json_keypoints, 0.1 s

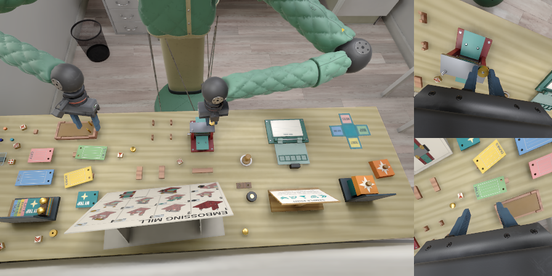R 605 -342 953, 30 -6 -95, -14 -99 2, 59. L 574 129 904, 1 1 -100, -9 100 0, 23. Base. Camera 1026 57 1722, -42 5 -91, 5 100 4
{"right": {"points": [568.8, -335.1, 1067.0, 610.9, -303.2, 952.3, 599.6, -381.4, 953.6]}, "left": {"points": [572.4, 128.3, 1023.9, 572.0, 150.5, 904.0, 575.9, 107.3, 903.8]}, "base": [0.0, 0.0, 0.000]}

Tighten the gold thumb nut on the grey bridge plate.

{"right": {"points": [568.8, -335.3, 1066.9, 611.0, -303.4, 952.2, 599.6, -381.5, 953.4]}, "left": {"points": [572.5, 128.0, 1023.9, 571.4, 157.8, 904.0, 576.7, 99.7, 903.7]}}
